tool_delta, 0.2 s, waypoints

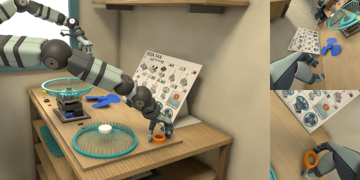R 108 445 856, 0 100 0, 86 0 51, 63, tips 13 1 105, 20 77 106, 5 77 105, -8 34 55. L -269 257 1422, 0 100 0, -87 0 49, 29, tips 12 -18 105, 20 -60 105, 5 -60 106, -8 -34 56. Base. Camera 469, 1 30 96, 100 -4 0

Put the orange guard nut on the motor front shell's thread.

R499499500500500500492t500503500i500496500m500495500r500500500 L500500500500500500499t500500500i500500500m500500500r500500499 B500500500
